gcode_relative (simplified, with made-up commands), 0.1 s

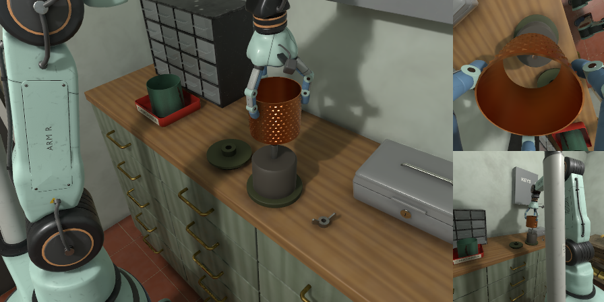R 415 -90 249, 8 1 -100, -54 84 -3, 104, tips 0 -60 147, 54 31 147, -51 29 147. Base. Camera -82 -541 638, 49 62 -62, 74 -67 -8

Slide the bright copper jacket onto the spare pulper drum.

G91 G1 X-2.7 Y-1.6 Z-15.4 A0.0 B0.0 C0.0 S89.3
